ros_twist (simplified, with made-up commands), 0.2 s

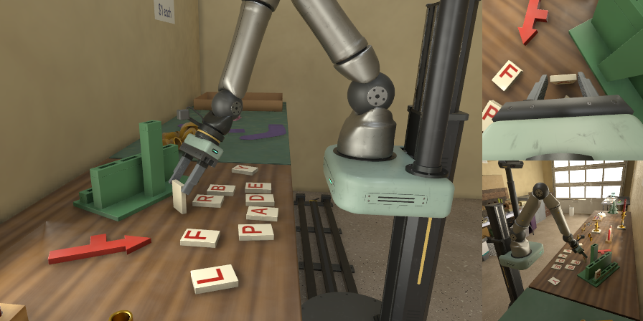R 504 195 67, 45 40 -80, 66 -75 0, 60. Base. Camera 275 971 374, 10 -95 -30, -99 -11 0

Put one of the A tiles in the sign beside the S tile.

twist: {linear: {x: 0.009, y: 0.004, z: 0.004}, angular: {x: -0.85, y: 0.94, z: -0.01}}
gripper: {position: 0.060}
cmd_vel: {linear: {x: 0.000, y: 0.000}, angular: {z: 0.00}}
